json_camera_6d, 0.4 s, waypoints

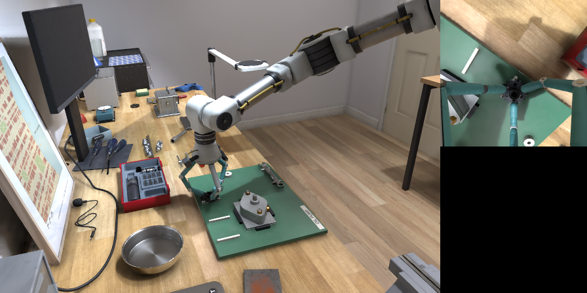R -30 166 1035, 5 90 43, -38 -38 84, 34, tips 0 -23 167, 21 11 168, -20 12 167. Base. Camera 605, -5 -90 -43
{"arm": {"position": [-0.030, 0.166, 1.035], "rotation": [-0.925, 0.208, -0.317, -0.376, -0.381, 0.845], "gripper": 0.034, "thumb": [0.000, -0.023, 0.167], "index": [0.021, 0.011, 0.168], "middle": [-0.020, 0.012, 0.167]}, "base": [0.000, 0.000, 0.000]}

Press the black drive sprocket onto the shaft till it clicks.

{"arm": {"position": [-0.030, 0.168, 1.035], "rotation": [-0.925, 0.207, -0.319, -0.376, -0.382, 0.844], "gripper": 0.025, "thumb": [0.000, -0.018, 0.167], "index": [0.016, 0.009, 0.168], "middle": [-0.016, 0.009, 0.167]}, "base": [0.000, 0.000, 0.000]}
